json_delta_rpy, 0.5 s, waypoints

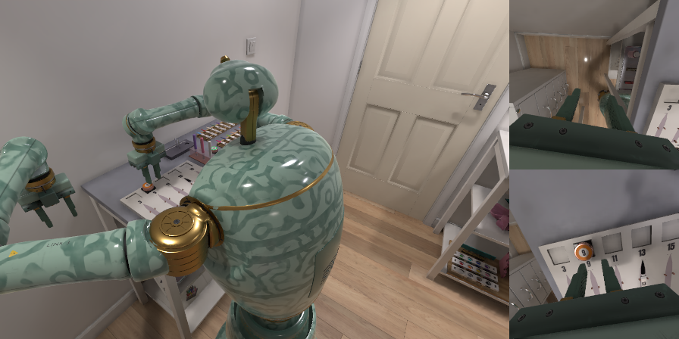R 505 39 70, 0 0 -100, -1 -100 0, 27. L 547 313 81, 0 0 -100, -19 -98 0, 50. Base. Camera -169 420 625, 44 -68 -59, -82 -57 3

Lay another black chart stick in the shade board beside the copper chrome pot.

{"right": {"position": {"x": -64.6, "y": -192.7, "z": -2.2}, "rotation": {"roll": -0.1, "pitch": 0.4, "yaw": -0.1}, "grip": 0.24}, "left": {"position": {"x": -0.1, "y": -0.3, "z": 0.1}}, "base": {"forward": 0.0, "left": 0.1, "turn_left": 0.0}}
